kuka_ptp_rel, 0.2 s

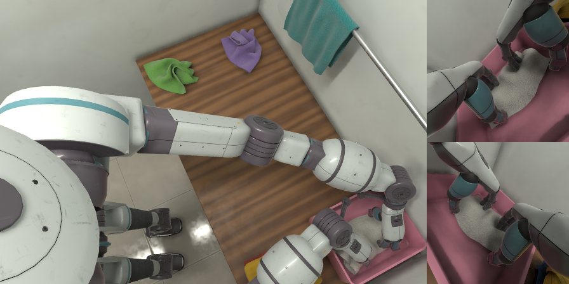R joints 41 9 -37 86 -14 -90 77, 750 -67 35, 8 5 -100, 73 -69 2, 74, tips 21 11 153, 30 104 155, 5 106 154. L joints 70 6 -50 37 77 -59 -74, 875 -23 35, 12 0 -99, -15 99 -1, 75, tips 21 -11 153, 30 -107 155, 6 -106 155. Torso joints 535. Base. Camera 294 -39 1148, 3 33 -94, 100 -9 0

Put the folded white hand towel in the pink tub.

R: GRIP(73.1)
R: SET_middle({middle_x 0.1, middle_y -0.9, middle_z -0.3})
L: GRIP(74.8)
L: SET_index({index_x -0.4, index_y 2.7, index_z -0.2})
